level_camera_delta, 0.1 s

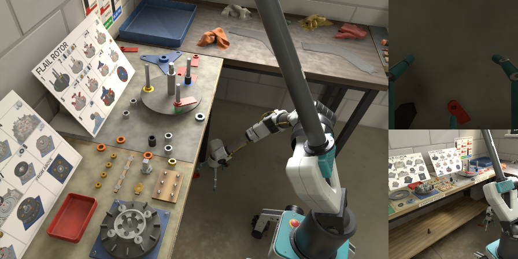R 195 1570 1066, 0 100 0, -79 0 -61, 175, tips 0 -97 199, 84 48 199, -83 48 199. Base. Camera 1624, 4 73 68, 100 -5 0

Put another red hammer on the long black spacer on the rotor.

R500501500500500500500t500500500i500500499m500500500 B500500500
